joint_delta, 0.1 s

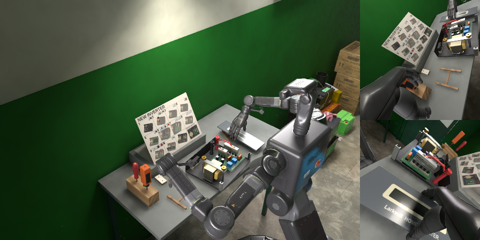R joints 67 50 -81 67 115 -70 -86, 489 -298 49, 0 -4 -100, -4 100 -4, 96, tips 15 -1 126, 22 114 121, 3 109 125, -12 110 120, -28 113 96. L joints 129 101 -112 106 107 -75 -31, 346 458 271, 1 -1 -100, -78 62 -1, 57, tips 15 -11 124, 23 -82 125, 6 -83 125, -10 -40 66, -21 -39 60. Torso joints 367. Base. Camera -476 1190 1375, 59 -57 -57, -70 -71 -1

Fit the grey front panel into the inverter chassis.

R508509505516502494516487t498522502i500496502m500489501r501495501l500501499 L500500500500500500500501t500500500i500500500m501500499r500500500l500500500 B500500500
